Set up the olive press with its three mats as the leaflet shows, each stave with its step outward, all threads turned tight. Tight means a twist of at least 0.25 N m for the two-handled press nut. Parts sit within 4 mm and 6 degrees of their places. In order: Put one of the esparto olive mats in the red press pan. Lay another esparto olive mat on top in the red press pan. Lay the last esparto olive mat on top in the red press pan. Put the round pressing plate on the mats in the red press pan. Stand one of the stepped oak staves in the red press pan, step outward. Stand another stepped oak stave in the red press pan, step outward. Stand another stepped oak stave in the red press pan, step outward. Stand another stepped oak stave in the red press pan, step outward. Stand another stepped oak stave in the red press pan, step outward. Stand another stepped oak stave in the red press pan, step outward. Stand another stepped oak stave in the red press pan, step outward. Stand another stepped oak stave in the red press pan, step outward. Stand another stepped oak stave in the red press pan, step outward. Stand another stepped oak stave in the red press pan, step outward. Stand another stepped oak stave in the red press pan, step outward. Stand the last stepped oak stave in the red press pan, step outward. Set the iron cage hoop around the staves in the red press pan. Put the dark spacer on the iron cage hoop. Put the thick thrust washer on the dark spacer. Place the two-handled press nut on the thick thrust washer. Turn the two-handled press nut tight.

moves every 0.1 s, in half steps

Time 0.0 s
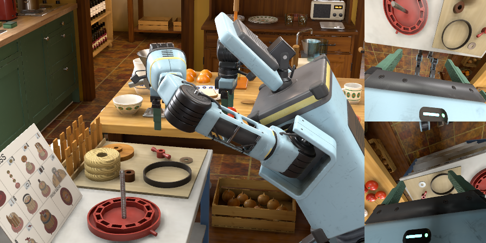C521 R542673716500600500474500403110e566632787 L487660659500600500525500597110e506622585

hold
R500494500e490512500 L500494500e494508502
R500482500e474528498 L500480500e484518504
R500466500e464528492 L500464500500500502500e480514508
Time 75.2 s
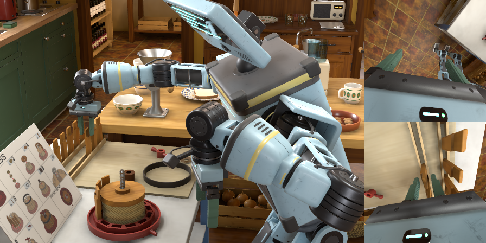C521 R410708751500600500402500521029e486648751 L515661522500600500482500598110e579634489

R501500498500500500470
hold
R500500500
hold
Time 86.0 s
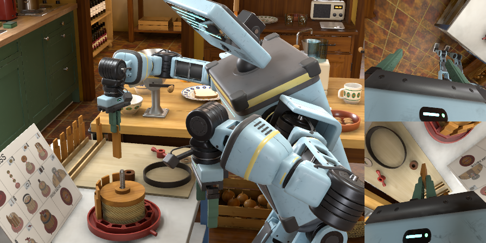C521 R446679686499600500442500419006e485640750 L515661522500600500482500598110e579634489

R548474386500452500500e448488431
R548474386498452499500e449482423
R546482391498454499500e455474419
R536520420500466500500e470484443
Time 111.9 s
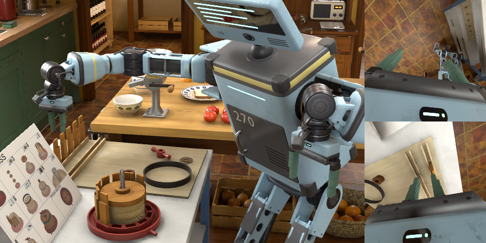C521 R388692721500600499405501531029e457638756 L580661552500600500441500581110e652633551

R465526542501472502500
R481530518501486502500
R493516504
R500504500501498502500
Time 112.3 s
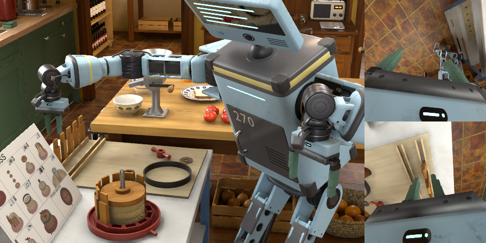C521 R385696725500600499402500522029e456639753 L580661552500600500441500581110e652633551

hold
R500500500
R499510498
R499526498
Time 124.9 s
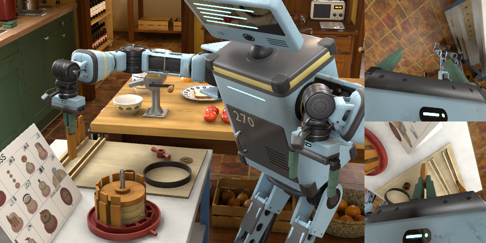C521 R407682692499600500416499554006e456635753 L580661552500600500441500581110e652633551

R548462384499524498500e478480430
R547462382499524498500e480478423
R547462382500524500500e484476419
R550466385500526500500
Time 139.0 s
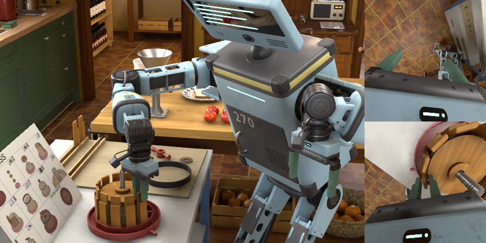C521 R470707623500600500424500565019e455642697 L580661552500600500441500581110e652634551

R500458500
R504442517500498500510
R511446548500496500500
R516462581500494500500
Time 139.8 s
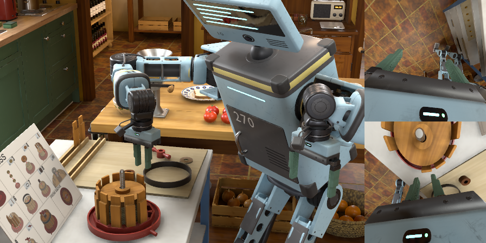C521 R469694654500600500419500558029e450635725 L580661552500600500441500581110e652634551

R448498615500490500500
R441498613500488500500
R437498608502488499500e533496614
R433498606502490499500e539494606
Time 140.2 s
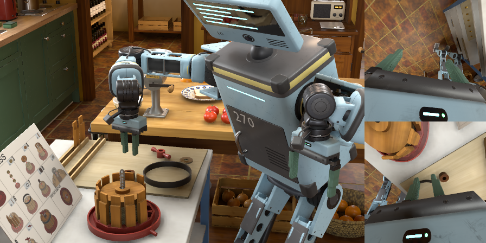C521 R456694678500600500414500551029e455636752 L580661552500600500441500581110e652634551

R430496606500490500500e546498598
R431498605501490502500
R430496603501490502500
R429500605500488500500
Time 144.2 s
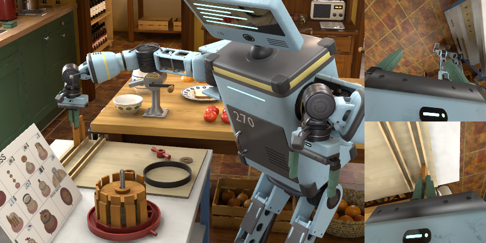C521 R395708770500600500402500522006e470639777 L580661552500600500441500581110e652633551

R500470500
R503442495
R520438470
R540450442
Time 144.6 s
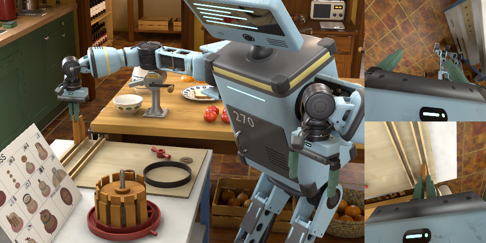C521 R396699767500600500402500522006e472637780 L580661552500600500441500581110e652633551

R560462416500498500500
R568470401499498498500
R575474393
R575474393
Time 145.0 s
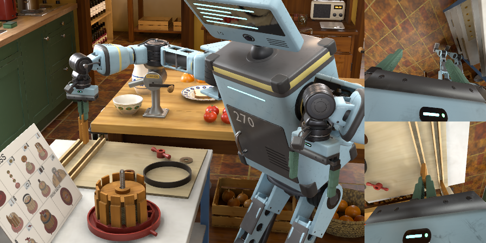C521 R410691748499600501402499521006e477637785 L580661552500600500441500581110e652633551

R575474393
R575474393
R576474392
R576476392499498496500
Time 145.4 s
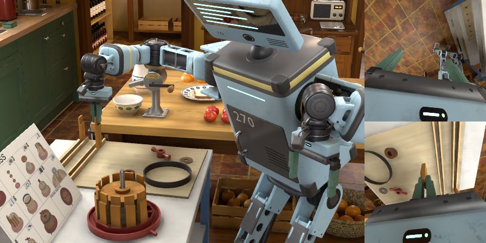C521 R425686725499600500402499521006e475636783 L580661552500600500441500581110e652633551

R573476394e465488464
R575474393e460484455
R575472393e458482449
R574476396
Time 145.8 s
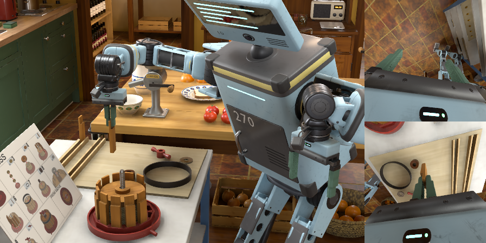C521 R441680702500600500402500520006e467633774 L580661552500600500441500581110e652633551

R573472394500498500500
R571476395
R570476394e456476407
R570476394e461472394
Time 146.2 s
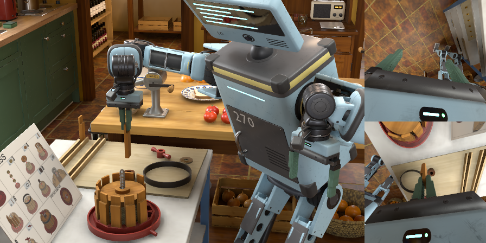C521 R456675680499600500402499519006e457629756 L580661552500600500441500581110e652633551

R570476391e466474385
R568480391e475476377
R563484389499498498500e485478374
R558486386e497476369
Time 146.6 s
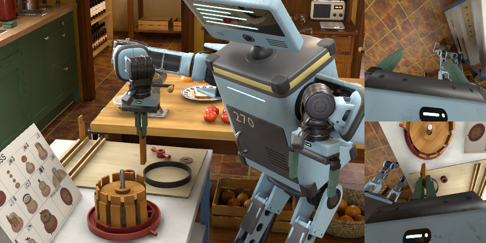C521 R471670656500600500402500519006e452624730 L580660552500600500441500581110e652633551

R546502380
R531516382
R517552415
R506582451
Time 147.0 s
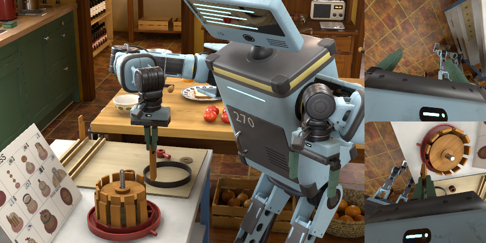C521 R478674633500600500402500518006e453624705 L580661552500600500441500581110e652634551

R497596481
R496592498
R495578504
R494560502e498524501
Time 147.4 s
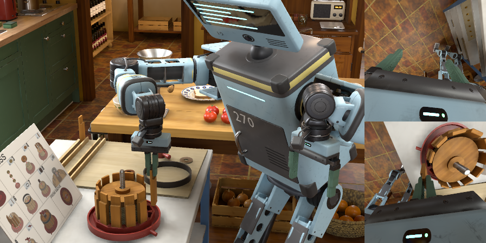C521 R478693631500600500402500518006e453634703 L580661552500600500441500581110e652634551

R496532501
hold
hold
hold
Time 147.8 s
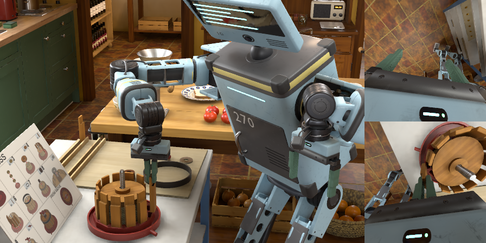C521 R477697631500600499402500518006e453635703 L580661552500600500441500581110e652634551

R490506503
R481512505503500500500
R480518504
R488518502
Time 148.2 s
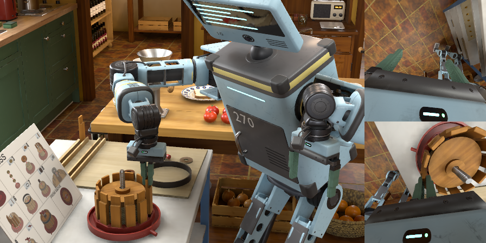C521 R474700631500600501402500518006e453637704 L580661552500600500441500581110e652634551

R493520501
R497522500
R500528500
R500530500
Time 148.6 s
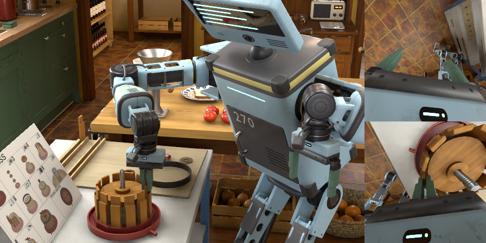C521 R474706631500600501402500518006e453639704 L580661552500600500441500581110e652634551

R500520500
hold
hold
R500502500500500500513
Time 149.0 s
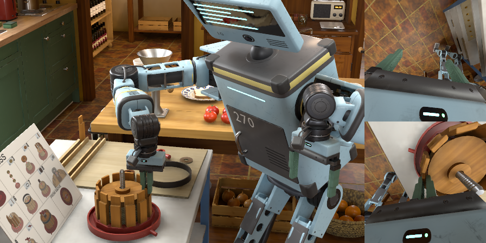C521 R474707631500600501402500518008e453641704 L580661552500600500441500581110e652634551

hold
hold
hold
R500484500
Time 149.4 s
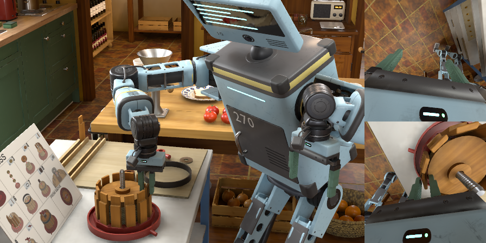C521 R474707632500600501402500518019e453641704 L580661552500600500441500581110e652634551

R500456500
R493442516500500500510
R478446545
R462462573
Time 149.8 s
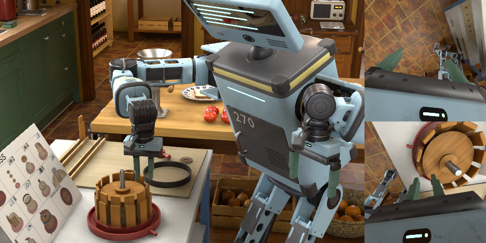C521 R471696638500600500402500519029e452636709 L580661552500600500441500581110e652634551

R452482598500500500500e491484607
R445494609
R445496612
R443496613
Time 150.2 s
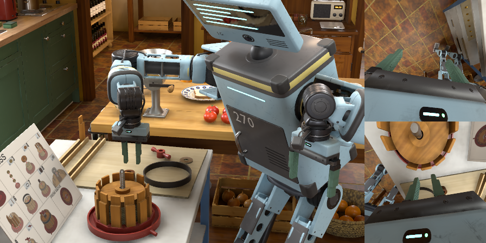C521 R459694661500600500402500518029e451634734 L580661552500600500441500581110e652634551

R443498613
R443498613500502500500
R443498613e542498609
R443496613e547496599
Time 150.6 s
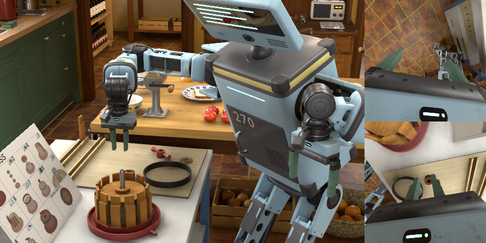C521 R447694685500600500402500519029e458635758 L580661552500600500441500581110e652634551

R443496613
R445498612
R442498611
R442498614501502502500
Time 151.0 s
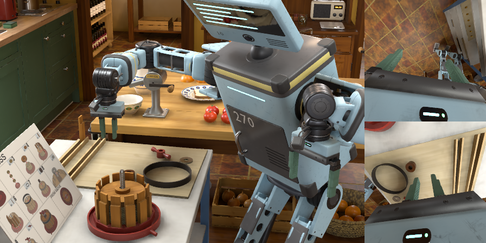C521 R435693710500600500402500519029e469636776 L580661552500600500441500581110e652634551

R442498614
R444496610
R442496611
R443496613
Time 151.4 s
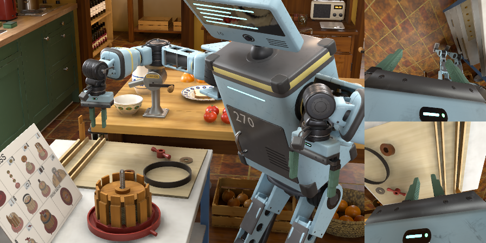C521 R423692734500600500402500520029e478637786 L580661552500600500441500581110e652634551

R443496613
R443498613
R443498613501502502500
R442498611
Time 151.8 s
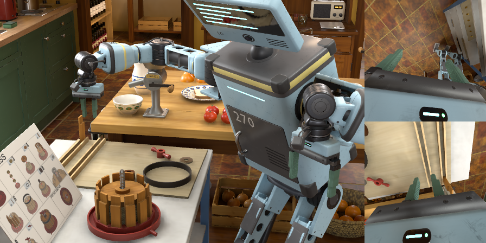C521 R411692759500600500402500521029e482637789 L580661552500600500441500581110e652634551

R441496613
R444496607
R449498601
R461510578
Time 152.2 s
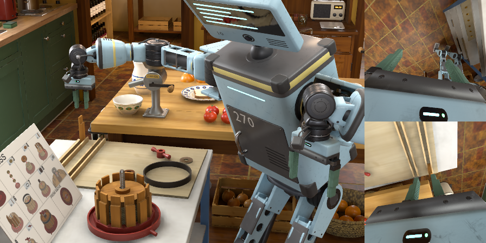C521 R400691781500600500402501521029e478637785 L580661552500600500441500581110e652634551

R475528545
R487530519
R494516505
hold
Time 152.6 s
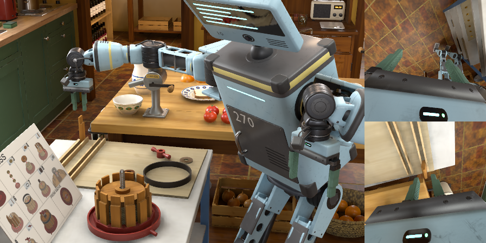C521 R398696785500600500402500521029e475638782 L580661552500600500441500581110e652634551

hold
hold
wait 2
R499502498
hold
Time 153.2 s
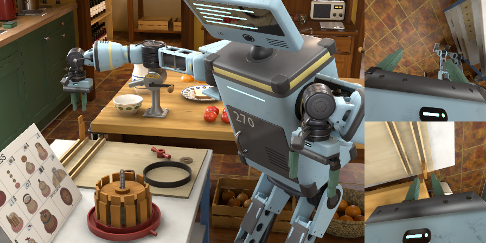C521 R398696785500600500402500521029e475638782 L580661552500600500441500581110e652634551

hold
hold
R503518500
R503534500
R501540502
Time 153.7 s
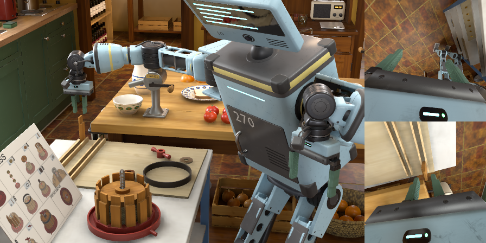C521 R398699785500600500402500521029e475638782 L580661552500600500441500581110e652634551

R500538500
R500534500
R501530502
R501518502
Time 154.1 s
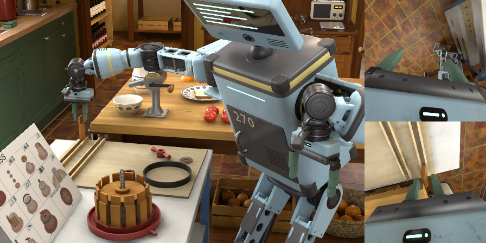C521 R398707785500600500402500521029e474640782 L580661552500600500441500581110e652634551

hold
hold
R500500500500502500470
hold
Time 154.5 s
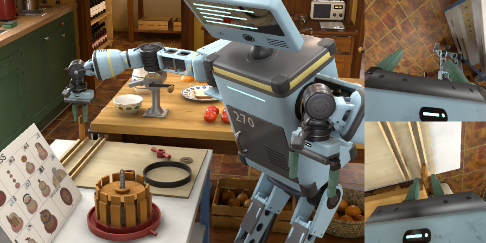C521 R398708785500600500402500521022e474640782 L580661552500600500441500581110e652634551

hold
hold
hold
hold
R500470500
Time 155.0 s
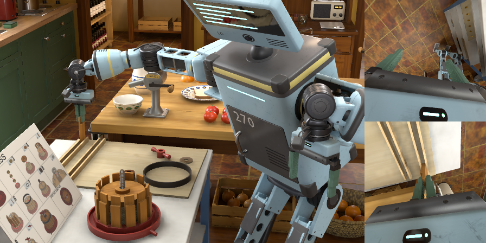C521 R398708785500600500402500522006e474640781 L580661552500600500441500581110e652634551

R502442493500498500500
R518438469500496500500
R537450438500492500500
R550462411500490500500
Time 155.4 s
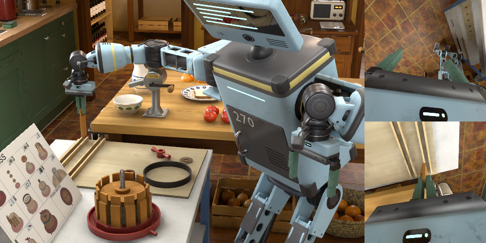C521 R402696779499600501402499519006e478637786 L580661552500600500441500581110e652634551

R559470396499488498500
R562474388499488498500
R564474386497488497500
R564474386497488497500
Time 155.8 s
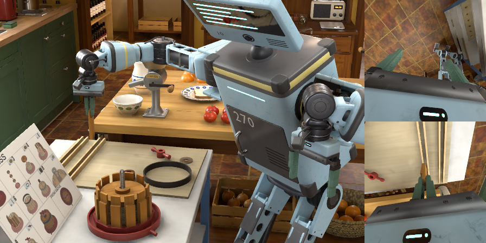C521 R414690756499600501401499510006e483636790 L580661552500600500441500581110e652634551

R564476386499488498500
R565474385499486498500
R563474389499486498500
R564474386499488498500
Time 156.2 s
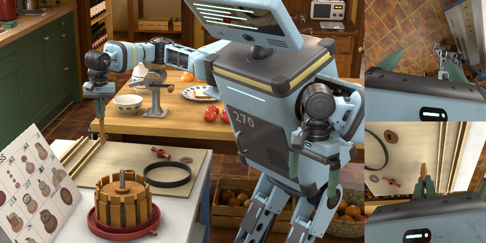C521 R428684732499600500400499501006e480636788 L580661552500600500441500581110e652634551

R564474386499488498500
R562474388500486497500e450498453
R562474388500486497500e444494440
R562474388500488500500e445490434
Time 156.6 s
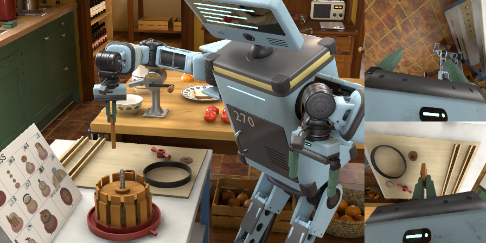C521 R441679708500600500400500491006e470635778 L580661552500600500441500581110e652633551

R565476388500488500500e443492423
R563474389499488498500e445488413
R562478390499488498500e448488400
R562476388499488498500e452484394
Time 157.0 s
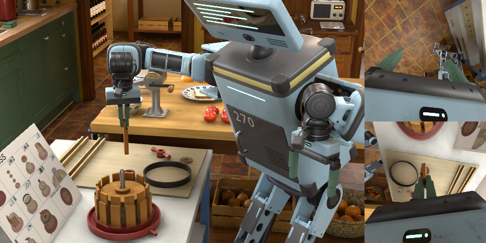C521 R454673684499600500402500482006e458633759 L580661552500600500441500581110e652633551

R562482390500486500500
R562482388500486500500
R563488389500488500500
R563500389499488498500e488490377
